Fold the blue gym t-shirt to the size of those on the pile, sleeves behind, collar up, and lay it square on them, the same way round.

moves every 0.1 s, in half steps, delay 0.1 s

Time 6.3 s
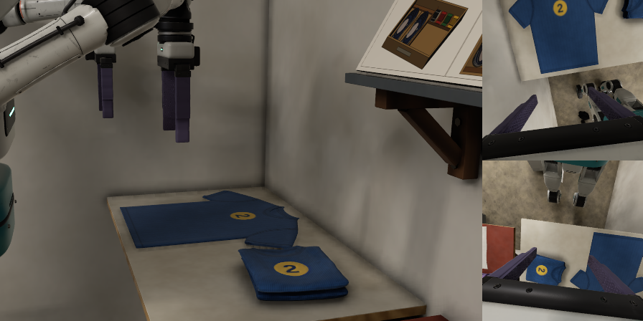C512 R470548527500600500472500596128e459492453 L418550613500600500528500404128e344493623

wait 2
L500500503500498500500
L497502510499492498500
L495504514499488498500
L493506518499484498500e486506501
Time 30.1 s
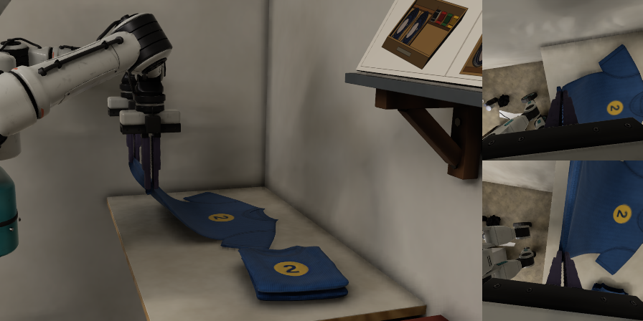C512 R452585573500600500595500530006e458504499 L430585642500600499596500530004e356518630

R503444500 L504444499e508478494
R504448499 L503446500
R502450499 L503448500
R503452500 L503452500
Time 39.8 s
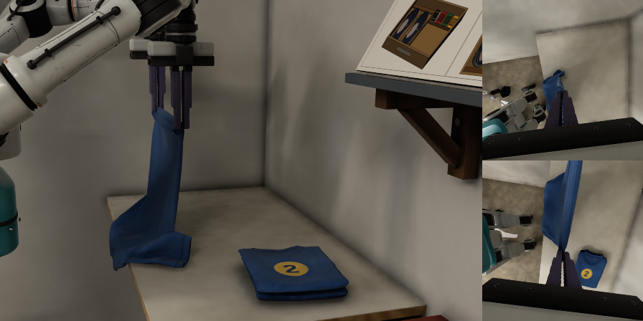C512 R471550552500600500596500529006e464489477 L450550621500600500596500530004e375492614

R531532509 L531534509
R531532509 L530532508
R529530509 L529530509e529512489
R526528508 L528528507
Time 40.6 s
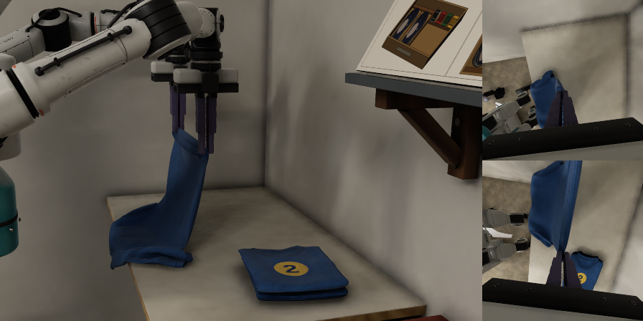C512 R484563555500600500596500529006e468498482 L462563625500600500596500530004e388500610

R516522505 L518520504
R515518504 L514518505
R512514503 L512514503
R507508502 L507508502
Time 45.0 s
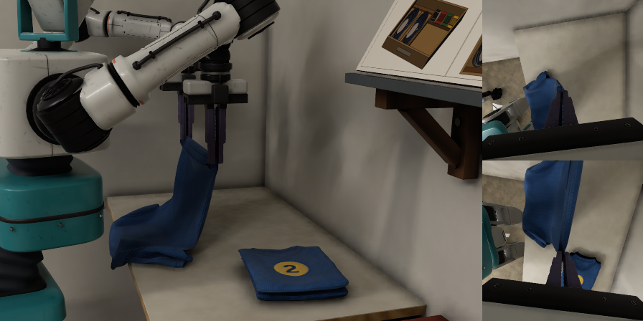C512 R488568557500600500595500530006e502489484 L467568626500600500596500529004e393495640

R482500489 L482498489 B510500500
R483500490 L483498490 B510500500
R484500492 L485500493 B509500500
R488500494 L488502494 B507500500
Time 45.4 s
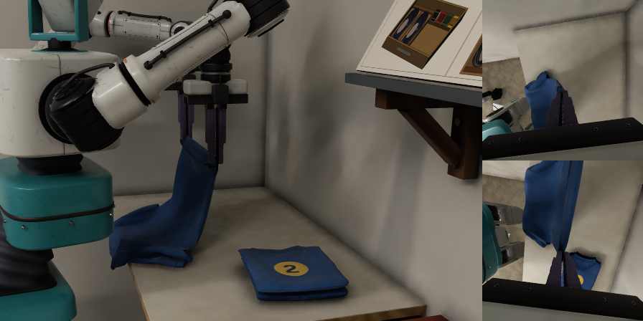C512 R488568557500600500595500530006e506488485 L467568626500600500596500529004e394495643

R488498494 L490500493 B506500500
R491498494 L491498494 B505500500
R495500496 L493500498 B504500500
R496502498
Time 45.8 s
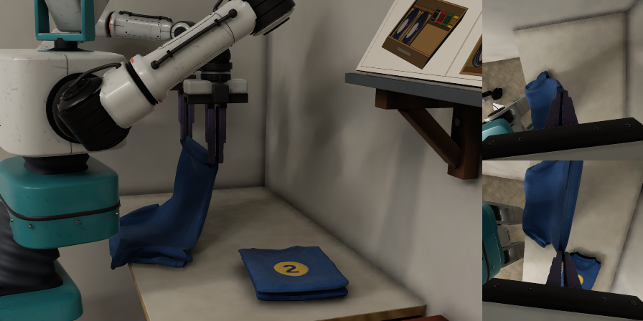C512 R488568557500600500595500530006e508488486 L467568626500600500596500529004e394495645

L499500498
R499500498
hold
hold
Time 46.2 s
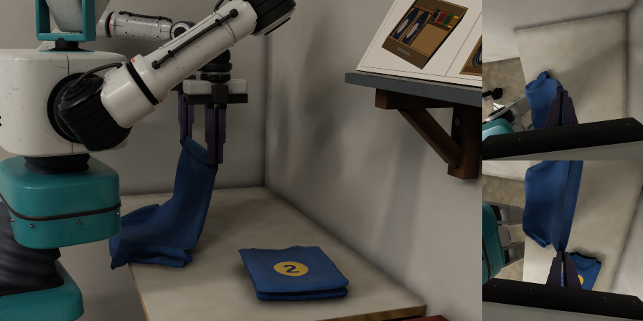C512 R488568557500600500595500530006e509488486 L467568626500600500596500529004e394495645

hold
R506508501 L506508501
R512516503 L511516502
R516520505 L515520504
R516520505 L516522505
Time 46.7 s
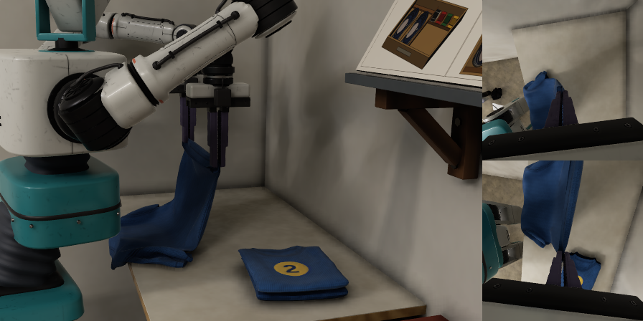C512 R490571557500600500595500530006e509489486 L468570626500600500596500530004e396496645

R518524504 L518524504
R521526505 L519526506
R522528506 L522528506
R522530506 L525530507
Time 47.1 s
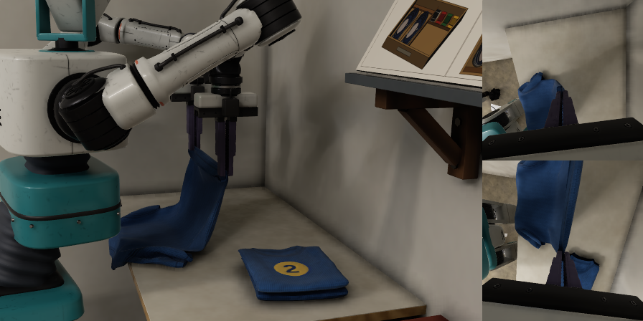C512 R494576558500600500595500530006e511492487 L472576628500600500596501530004e400498646

R525532507 L525532507
R526534505 L525532507
R528534507 L525534507
R529536509 L529536509e528510494
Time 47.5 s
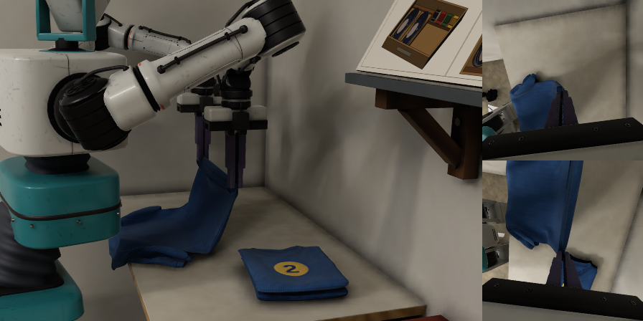C512 R499583560500600499595500530006e513496489 L478583629500600500596501530004e406500645

R529538509 L530538508
R529538509 L529538509
R529540509 L529540509
R531544509e505520511 L531544509
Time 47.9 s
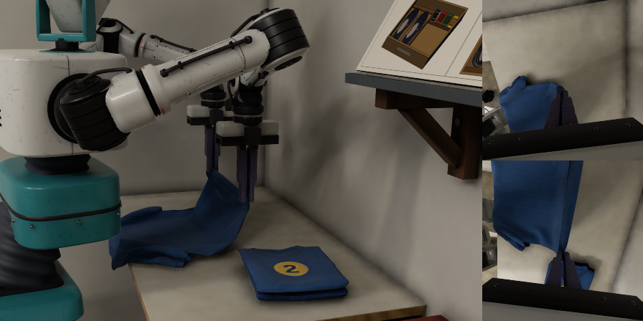C512 R506592562500600499595500530006e515502491 L484592631499600500596501530004e413504644

R531544509 L531546509
R531544509 L531544509
R530544508 L531542509
R530540508 L531540509
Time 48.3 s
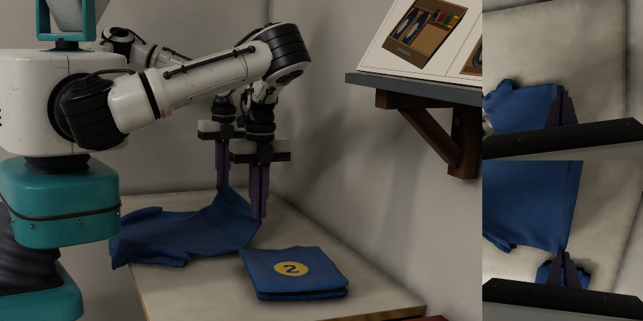C512 R513602564500600499595500530006e516507493 L491602633499600500596501529004e420510643

R531534509 L530536508
R531530509 L529530509
R529524509 L529522509e527514485
R528518507 L528518507
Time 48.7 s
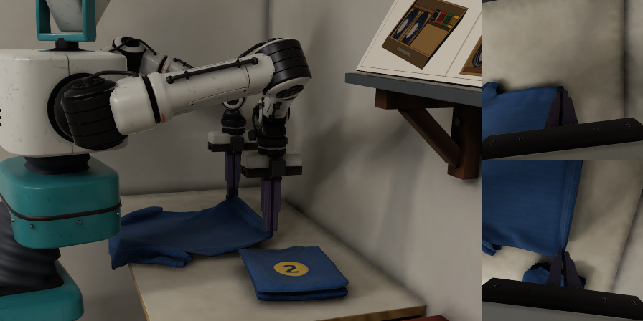C512 R520609566500600499595500530006e517513496 L498609635500600499596501530004e427516640

R528516507 L528516507
R526514508502502499500 L526514508
R523512508 L526512508
R522510506 L522512506
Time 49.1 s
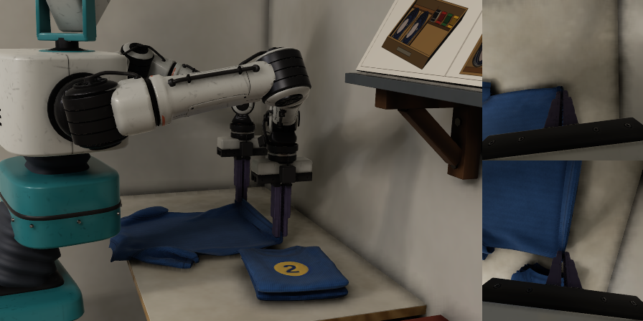C512 R525613567500600500596500529006e518517498 L504613637500600500596500529004e433519637

R522510506 L522510506
R521508505 L519508506
R519506506 L518506504502500499500
R516504505 L518504504
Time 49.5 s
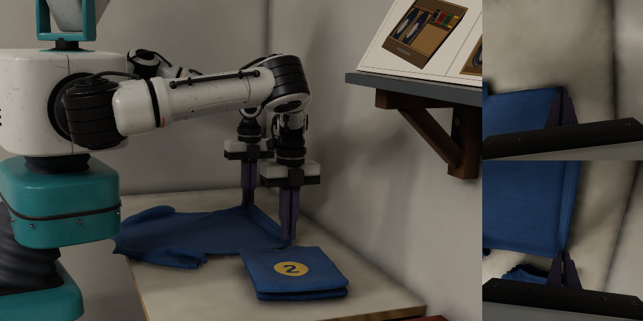C512 R530615569500600500596500529006e518520499 L509615638500600500596500529004e437523634

R515504504 L516504505
R515504504 L515502504
R514502505 L512502503
R511500505 L510502503
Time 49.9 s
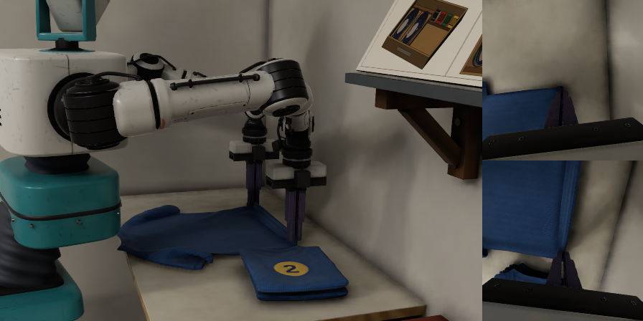C512 R533616570500600500596500529006e517522501 L512615639500600500596500530004e440526632

L507500502
hold
hold
hold
hold
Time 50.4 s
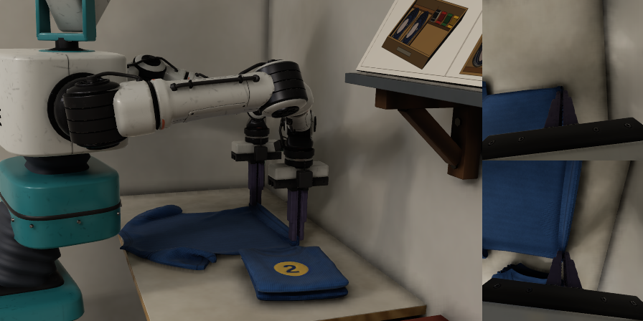C512 R534616570500600500596500529006e517523501 L513615639500600500596500529004e441527630

hold
R503500500500500500504 L501500502500500500510
R504498499500498500514 L504500502500500500516
R504498499 L506500501
R506498501500500500524 L504498502498500501526
R504498502 L504498502
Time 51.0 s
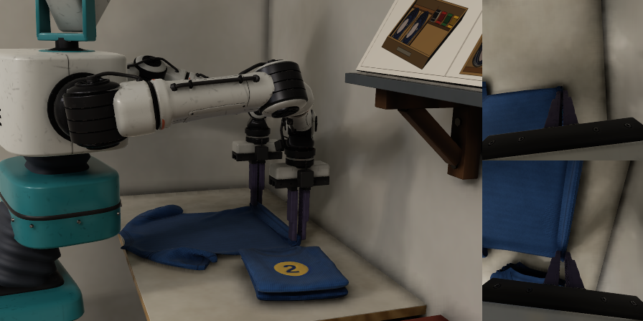C512 R535615570500600500595500530020e517523501 L514615639500600500596500530009e442527629

R504498502498500501513 L504498502500500500514
R506496501 L506498501
R506496501500500500514 L506494501500500500513
R507494502 L506494501
